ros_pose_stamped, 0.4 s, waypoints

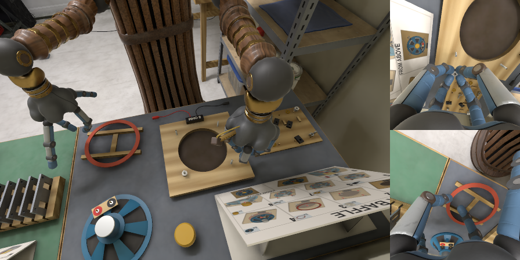R 350 -425 94, -1 0 -100, 50 86 0, 24, tips 0 -22 179, 146 0 158, 0 22 178, -146 0 158. L 656 55 91, 0 1 -100, -65 -76 -1, 13, tips 0 16 178, 16 0 178, 0 -16 178, -16 0 178. Base. Camera 860 -174 621, -53 18 -83, 39 92 -4
right_pose: {position: {x: 0.3503, y: -0.4254, z: 0.0938}, orientation: {x: -0.261, y: -0.965, z: 0.002, w: 0.002}}
right_gripper: {position: 0.0241}
right_thumb: {thumb_x: 0.0000, thumb_y: -0.0219, thumb_z: 0.1789}
right_index: {index_x: 0.1456, index_y: 0.0000, index_z: 0.1577}
right_middle: {middle_x: 0.0000, middle_y: 0.0217, middle_z: 0.1785}
right_ring: {ring_x: -0.1456, ring_y: 0.0000, ring_z: 0.1577}
left_pose: {position: {x: 0.6559, y: 0.0547, z: 0.0905}, orientation: {x: -0.939, y: 0.344, z: 0.000, w: 0.003}}
left_gripper: {position: 0.0125}
left_thumb: {thumb_x: 0.0000, thumb_y: 0.0157, thumb_z: 0.1780}
left_index: {index_x: 0.0160, index_y: 0.0003, index_z: 0.1784}
left_middle: {middle_x: 0.0003, middle_y: -0.0164, middle_z: 0.1782}
left_ring: {ring_x: -0.0159, ring_y: 0.0000, ring_z: 0.1783}
base: {forward: 0.0000, left: 0.0000, turn_left: 0.000}

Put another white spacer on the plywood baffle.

right_pose: {position: {x: 0.3496, y: -0.4251, z: 0.0945}, orientation: {x: -0.258, y: -0.966, z: -0.001, w: 0.002}}
right_gripper: {position: 0.0240}
right_index: {index_x: 0.1457, index_y: 0.0000, index_z: 0.1576}
right_middle: {middle_x: 0.0000, middle_y: 0.0221, middle_z: 0.1787}
right_ring: {ring_x: -0.1457, ring_y: 0.0000, ring_z: 0.1576}
left_pose: {position: {x: 0.6556, y: 0.0185, z: 0.0911}, orientation: {x: -0.937, y: 0.349, z: -0.002, w: 0.000}}
left_gripper: {position: 0.0000}
left_thumb: {thumb_x: 0.0000, thumb_y: 0.0116, thumb_z: 0.1762}
left_index: {index_x: 0.0090, index_y: 0.0001, index_z: 0.1748}
left_middle: {middle_x: 0.0002, middle_y: -0.0094, middle_z: 0.1749}
left_ring: {ring_x: -0.0092, ring_y: -0.0001, ring_z: 0.1747}
base: {forward: 0.0000, left: 0.0001, turn_left: 0.000}
